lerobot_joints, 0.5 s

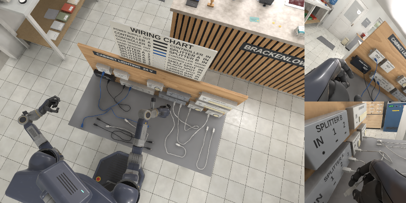R joints -15 34 7 69 -47 -72 112, 661 -242 85, 64 2 -77, 3 -100 0, 0, tips 7 42 121, 24 56 124, 7 45 63, -10 43 56, -22 42 51. L joints 89 30 -30 71 99 -94 1, 400 444 180, 33 -93 -14, -94 -34 0, 25, tips 16 -19 107, 17 -74 108, 6 -44 74, -10 -40 66, -21 -39 60. Torso joints 669. Base. Camera 250 -273 1402, 30 10 -95, 33 -94 0
{"right_j1.pos": -14.5, "right_j2.pos": 34.0, "right_j3.pos": 7.4, "right_j4.pos": 69.0, "right_j5.pos": -47.4, "right_j6.pos": -72.4, "right_j7.pos": 111.9, "right_grip.pos": 0, "right_thumb_x.pos": 6.6, "right_thumb_y.pos": 42.1, "right_thumb_z.pos": 121.2, "right_index_x.pos": 24.3, "right_index_y.pos": 55.7, "right_index_z.pos": 124.0, "right_middle_x.pos": 6.6, "right_middle_y.pos": 44.7, "right_middle_z.pos": 62.9, "right_ring_x.pos": -10.4, "right_ring_y.pos": 43.3, "right_ring_z.pos": 55.7, "right_little_x.pos": -21.9, "right_little_y.pos": 41.8, "right_little_z.pos": 51.0, "left_j1.pos": 89.4, "left_j2.pos": 29.7, "left_j3.pos": -30.5, "left_j4.pos": 70.9, "left_j5.pos": 98.8, "left_j6.pos": -94.3, "left_j7.pos": 1.4, "left_grip.pos": 26, "left_thumb_x.pos": 16.1, "left_thumb_y.pos": -19.1, "left_thumb_z.pos": 106.6, "left_index_x.pos": 16.7, "left_index_y.pos": -74.0, "left_index_z.pos": 107.8, "left_middle_x.pos": 6.4, "left_middle_y.pos": -43.7, "left_middle_z.pos": 74.4, "left_ring_x.pos": -9.9, "left_ring_y.pos": -40.1, "left_ring_z.pos": 66.4, "left_little_x.pos": -21.3, "left_little_y.pos": -39.1, "left_little_z.pos": 59.7, "t1.pos": 668.9, "forward.pos": 0.0, "left.pos": 0.0, "turn_left.pos": 0.0}

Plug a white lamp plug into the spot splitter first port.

{"right_j1.pos": -14.1, "right_j2.pos": 37.5, "right_j3.pos": 7.3, "right_j4.pos": 63.5, "right_j5.pos": -48.8, "right_j6.pos": -71.9, "right_j7.pos": 114.4, "right_grip.pos": 0, "right_thumb_x.pos": 17.6, "right_thumb_y.pos": 62.3, "right_thumb_z.pos": 113.2, "right_index_x.pos": 20.6, "right_index_y.pos": 34.3, "right_index_z.pos": 113.9, "right_middle_x.pos": 6.6, "right_middle_y.pos": 44.8, "right_middle_z.pos": 62.9, "right_ring_x.pos": -10.6, "right_ring_y.pos": 43.7, "right_ring_z.pos": 55.4, "right_little_x.pos": -21.1, "right_little_y.pos": 41.0, "right_little_z.pos": 51.7, "left_j1.pos": 89.4, "left_j2.pos": 29.7, "left_j3.pos": -30.5, "left_j4.pos": 70.9, "left_j5.pos": 98.8, "left_j6.pos": -94.3, "left_j7.pos": 1.4, "left_grip.pos": 26, "left_thumb_x.pos": 16.0, "left_thumb_y.pos": -19.1, "left_thumb_z.pos": 106.6, "left_index_x.pos": 16.7, "left_index_y.pos": -74.1, "left_index_z.pos": 107.9, "left_middle_x.pos": 6.4, "left_middle_y.pos": -43.7, "left_middle_z.pos": 74.5, "left_ring_x.pos": -9.8, "left_ring_y.pos": -40.2, "left_ring_z.pos": 65.9, "left_little_x.pos": -21.4, "left_little_y.pos": -39.2, "left_little_z.pos": 58.9, "t1.pos": 669.0, "forward.pos": 0.0, "left.pos": 0.0, "turn_left.pos": 0.0}
